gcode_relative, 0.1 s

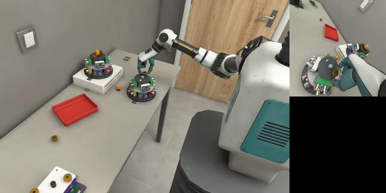R 478 -461 122, -1 -1 -100, 84 54 -1, 17, tips 14 25 125, 15 68 125, 7 45 71, -10 41 64, -22 40 57. Base. Camera 148 464 737, 25 -74 -63, -92 -38 7

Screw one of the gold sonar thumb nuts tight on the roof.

G91 G1 X0.8 Y0.5 Z0.0 A0.0 B-0.2 C10.3 S16.9
M100 (middle) 0.0 -0.1 1.1
M100 (little) 0.4 0.2 1.2
